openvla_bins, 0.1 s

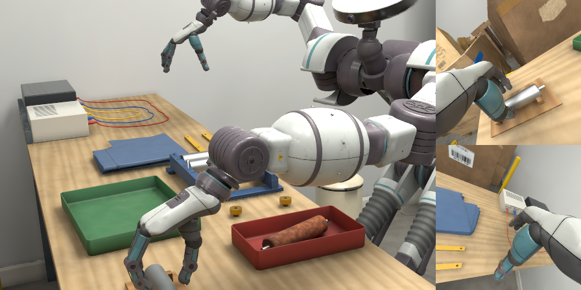R -114 -279 2141, 5 96 28, -99 2 11, 119, tips 21 -14 152, 30 130 154, 6 130 155. L -92 229 1039, -6 97 22, 92 -4 39, 50, tips 21 -23 153, 34 -93 154, 9 -93 154. Base. Camera 575, -4 -96 -29

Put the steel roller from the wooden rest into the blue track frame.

128 128 128 128 128 128 255 128 128 128 128 128 128 128 128 128 128 133 130 128 128 128 94 128 126 128 128 130 128 128 130 128 128 128 128
